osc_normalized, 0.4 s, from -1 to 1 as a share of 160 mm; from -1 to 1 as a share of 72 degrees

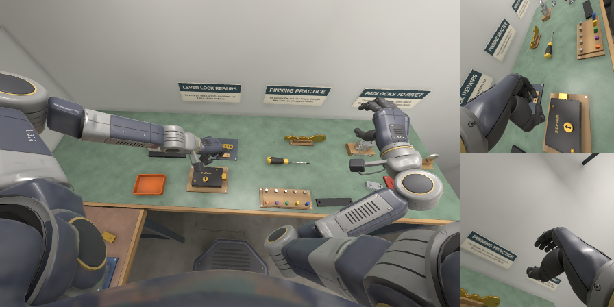R 479 -359 354, 77 -4 -64, 64 -3 77, 50, tips 15 14 124, 21 79 126, 4 79 125, -12 80 122, -28 82 109. L 451 87 120, 0 0 -100, -58 81 0, 6, tips 17 -32 106, 18 -62 107, 6 -43 74, -10 -40 66, -21 -39 60. Base. Head 3 58. Camera 103 4 740, 53 3 -85, 5 -100 0

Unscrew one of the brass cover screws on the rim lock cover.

[0.000, 0.001, 0.000, 0.000, 0.000, 0.000, -0.05, 0.000, 0.000, 0.000, 0.000, 0.000, 0.000, 0.000, 0.000, 0.000, 0.000, 0.000, 0.000, 0.000, 0.000, 0.000, 0.009, -0.001, -0.011, 0.000, -0.003, -0.092, 0.87, 0.000, 0.000, 0.000, 0.000, 0.000, 0.000, 0.000, 0.000, 0.000, 0.000, 0.000, 0.000, 0.000, 0.000, 0.000, 0.000, 0.000, 0.000, 0.000, 0.000]
